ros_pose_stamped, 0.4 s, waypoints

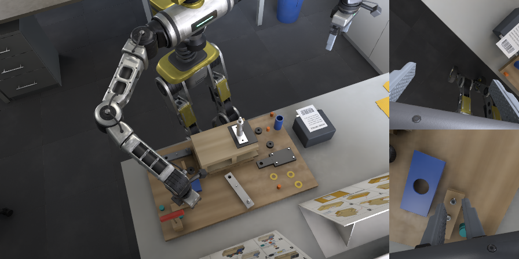R 472 -406 67, -2 10 -100, 99 17 0, 24. L 431 363 310, 1 0 -100, 17 -99 0, 110. Base. Camera 833 -533 1109, -47 27 -84, 62 78 -10
right_pose: {position: {x: 0.4721, y: -0.4060, z: 0.0668}, orientation: {x: -0.645, y: -0.762, z: -0.032, w: 0.038}}
right_gripper: {position: 0.0239}
left_pose: {position: {x: 0.4309, y: 0.3634, z: 0.3097}, orientation: {x: 0.996, y: 0.085, z: 0.004, w: 0.001}}
left_gripper: {position: 0.1100}
base: {forward: 0.0000, left: 0.0000, turn_left: 0.000}

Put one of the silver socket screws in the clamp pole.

right_pose: {position: {x: 0.4710, y: -0.4068, z: 0.0511}, orientation: {x: -0.645, y: -0.762, z: -0.035, w: 0.041}}
right_gripper: {position: 0.0233}
left_pose: {position: {x: 0.4309, y: 0.3635, z: 0.3096}, orientation: {x: 0.996, y: 0.085, z: 0.004, w: 0.001}}
